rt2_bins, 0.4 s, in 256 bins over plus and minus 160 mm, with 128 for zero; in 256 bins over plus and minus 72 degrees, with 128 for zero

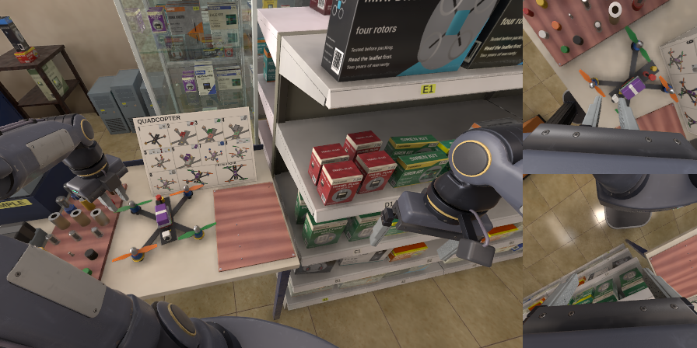R 307 -205 305, 0 0 -100, 0 100 0, 110. L 324 476 215, 0 0 -100, 99 -16 0, 28. Base. Camera 50 18 701, 68 16 -72, 23 -97 0

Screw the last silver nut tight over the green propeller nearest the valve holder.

0 128 128 128 128 128 128 0 126 127 129 128 128 128 190 128 128 128
